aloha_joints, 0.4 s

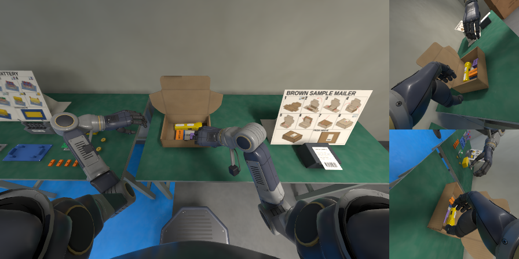R joints 37 19 -57 124 34 -88 -54, 411 -53 154, 47 -6 -88, 13 99 0, 50, tips 15 14 124, 21 80 125, 4 80 125, -13 80 122, -27 82 109. L joints 29 28 8 94 66 -111 -76, 472 256 174, 34 -32 -89, -31 85 -42, 50, tips 15 -14 125, 21 -79 125, 4 -79 125, -12 -80 122, -27 -82 109. Torso joints 592. Base. Head 0 53. Camera 108 1 645, 61 0 -80, 0 -100 0
[0.510, 0.493, 0.147, 1.638, 1.144, -1.929, -1.331, 0.52, 0.015, -0.014, 0.125, 0.021, -0.079, 0.125, 0.004, -0.079, 0.125, -0.012, -0.080, 0.122, -0.027, -0.082, 0.109, 0.646, 0.336, -0.992, 2.169, 0.587, -1.543, -0.943, 0.52, 0.015, 0.014, 0.124, 0.021, 0.080, 0.125, 0.004, 0.080, 0.125, -0.013, 0.080, 0.122, -0.027, 0.082, 0.109, 0.592, 0.000, 0.000, 0.000, -0.002, 0.918]

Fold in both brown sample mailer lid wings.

[0.572, 0.608, -0.035, 1.503, 1.211, -1.888, -1.565, 0.52, 0.015, -0.015, 0.124, 0.021, -0.079, 0.125, 0.004, -0.080, 0.125, -0.012, -0.080, 0.122, -0.027, -0.082, 0.109, 0.663, 0.364, -0.973, 2.141, 0.649, -1.529, -0.997, 0.52, 0.015, 0.014, 0.124, 0.021, 0.080, 0.125, 0.004, 0.079, 0.125, -0.013, 0.080, 0.122, -0.027, 0.082, 0.109, 0.592, 0.000, 0.000, 0.000, -0.004, 0.918]
